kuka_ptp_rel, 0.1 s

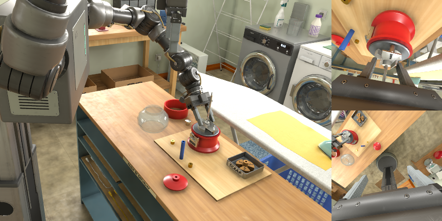R joints 161 9 -124 113 -40 56 -161, 379 -77 579, 0 0 -100, 0 -100 0, 110. L joints 77 48 -118 83 -10 14 -111, 604 275 125, 35 -61 -71, 87 50 -1, 55. Torso joints 868. Base. Camera 283 -896 828, 11 87 -49, 99 -7 8

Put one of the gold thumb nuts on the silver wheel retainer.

L: PTP_REL {A1 0.29, A2 0.50, A3 -0.04, A4 0.62, A5 -0.18, A6 -0.10, A7 -0.07}
